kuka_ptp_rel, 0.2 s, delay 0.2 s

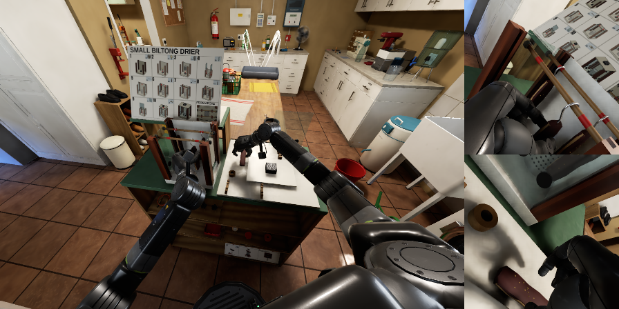R joints 47 37 -35 74 67 -63 -54, 602 -271 42, 28 -14 -95, 48 88 2, 23, tips 15 20 124, 15 74 125, 6 43 74, -10 40 66, -21 39 59. L joints 31 5 -50 104 -33 -70 131, 552 -40 171, 74 -61 -29, -64 -77 -3, 4, tips 16 -34 125, 16 -60 126, 7 -45 63, -10 -43 56, -22 -41 51. Torso joints 378. Base. Head -20 42. Camera 72 -30 577, 70 -25 -67, -34 -94 0

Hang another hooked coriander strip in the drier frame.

R: PTP_REL {A1 -0.06, A2 -0.26, A3 -0.09, A4 -0.38, A5 -0.11, A6 0.29, A7 -0.20}
R: GRIP(23.3)
L: PTP_REL {A1 -2.18, A2 1.59, A3 -0.06, A4 4.19, A5 -0.41, A6 -1.37, A7 -0.83}
L: GRIP(11.8)
L: SET_thumb({thumb_x -1.0, thumb_y 3.7, thumb_z 0.1})
L: SET_index({index_x -0.9, index_y -3.7, index_z 0.0})
L: SET_middle({middle_x 0.0, middle_y 0.0, middle_z 2.1})
L: SET_ring({ring_x 0.4, ring_y -0.5, ring_z 3.1})
L: SET_little({little_x -0.4, little_y 1.0, little_z 1.1})
